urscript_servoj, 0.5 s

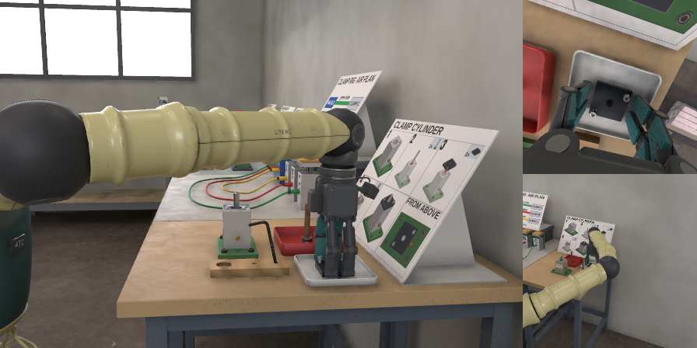R joints 108 28 77 78 -73 -89 -144, 870 -105 25, -1 0 -100, 21 -98 -1, 68. Torso joints 424. Camera 810 -923 315, -9 98 -16, 100 9 1
servoj([1.8898, 0.4955, 1.3395, 1.3652, -1.2747, -1.5567, -2.5135])
rq_move(100)
set_torso([0.424])

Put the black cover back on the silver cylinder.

servoj([1.8882, 0.4961, 1.3370, 1.3674, -1.2755, -1.5532, -2.5129])
rq_move(191)
